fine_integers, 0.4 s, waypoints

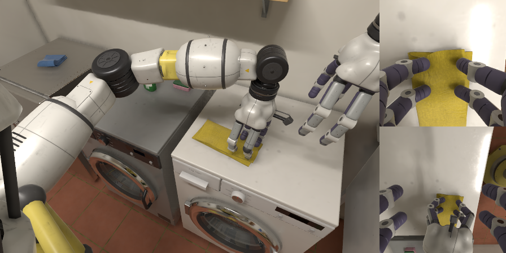R 823 -83 250, -4 17 -98, -97 -25 0, 149, tips 29 -87 234, 29 87 235, -29 88 235, -29 -88 234. L 751 86 34, -9 1 -100, -99 -10 9, 48, tips 30 37 234, 29 -36 233, -29 -36 233, -29 36 233. Camera 230 -129 704, 49 48 -73, 67 -74 -4
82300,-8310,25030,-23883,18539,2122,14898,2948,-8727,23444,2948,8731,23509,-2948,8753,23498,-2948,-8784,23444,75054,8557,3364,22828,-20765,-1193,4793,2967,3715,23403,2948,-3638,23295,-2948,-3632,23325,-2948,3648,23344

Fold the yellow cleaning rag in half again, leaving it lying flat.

82299,-8332,24949,-23882,18540,2127,14955,2948,-8780,23484,2948,8774,23505,-2948,8795,23494,-2948,-8750,23494,75337,8543,3164,22948,-20875,-1028,4716,2966,3665,23490,2948,-3804,23525,-2948,-3742,23440,-2948,3701,23487
